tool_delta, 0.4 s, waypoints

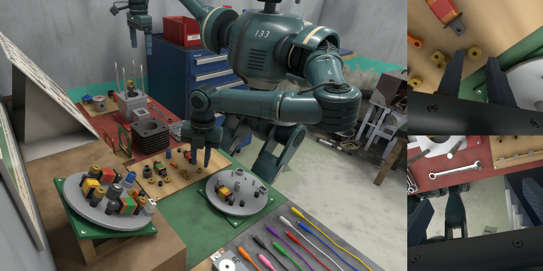R -227 265 1013, 0 100 0, -62 0 79, 110. L 16 483 603, 0 100 0, 97 0 -25, 27. Base. Camera 525, 3 54 84, 100 -5 0

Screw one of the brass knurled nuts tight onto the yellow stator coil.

R500500500 L500499509500500499500 B500500500
